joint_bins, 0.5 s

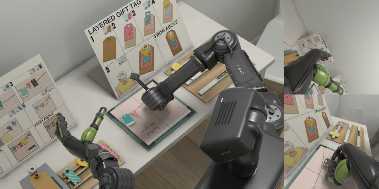R joints 96 45 -114 111 -125 103 -3, 496 -307 31, 46 -8 -88, -17 -99 0, 11, tips 18 28 107, 17 64 109, 6 43 68, -10 41 60, -22 40 54. L joints 75 43 -19 138 56 -92 149, 417 130 456, 52 -85 5, -83 -48 27, 96, tips 15 12 123, 21 -106 124, 4 -106 125, -13 -107 122, -28 -104 102. Torso joints 331. Base. Camera -157 639 1389, 39 -52 -76, -84 -55 -5

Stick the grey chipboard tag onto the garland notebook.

117 95 135 106 135 133 139 23 127 127 128 128 128 128 128 128 128 128 128 129 128 128 128 128 128 128 128 128 128 128 255 128 128 128 128 128 128 128 128 128 128 128 128 128 128 128 128 128 128 128
